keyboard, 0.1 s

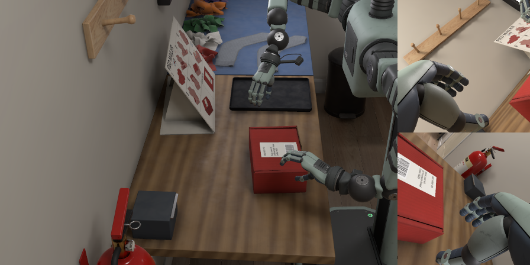R 160 942 1543, -11 98 -17, -50 -21 -84, 60, tips 13 3 104, 18 75 105, 3 76 106, -11 76 102. L 208 952 1193, -65 61 46, 49 79 -35, 50, tips 13 -8 105, 17 -71 105, 3 -71 105, -11 -71 102. Base. Camera 1105, -3 57 82, 100 5 0

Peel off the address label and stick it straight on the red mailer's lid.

esc
